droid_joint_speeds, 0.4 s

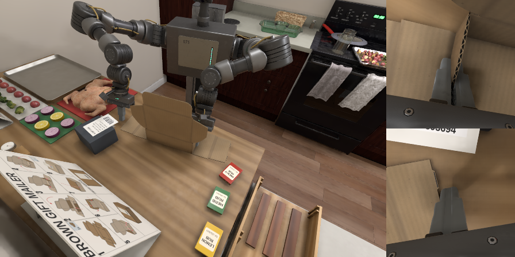R joints 117 32 -120 110 -66 3 -10, 555 -251 25, 25 -2 -97, -8 -100 0, 0. L joints 115 15 -120 107 -58 -12 -5, 596 117 19, 48 -4 -88, -9 -100 0, 2. Torso joints 607. Base. Camera 1123 196 642, -69 -13 -71, -24 97 6

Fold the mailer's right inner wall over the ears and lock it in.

[-0.04, -0.07, -0.05, -0.01, 0.07, -0.05, 0.06, 1.00, 0.00, 0.00, 0.00, 0.00, 0.00, 0.00, 0.00, 1.00, 0.000, 0.000, 0.000, 0.000]
